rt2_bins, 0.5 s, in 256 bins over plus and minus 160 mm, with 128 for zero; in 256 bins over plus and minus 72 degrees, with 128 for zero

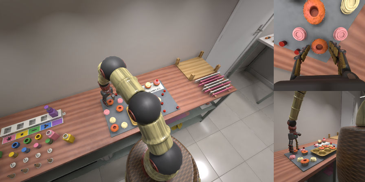R 671 -36 56, 0 0 -100, -21 98 0, 76. Camera 40 146 1044, 47 -37 -81, -61 -79 0

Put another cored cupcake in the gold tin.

0 128 128 127 128 128 128 141
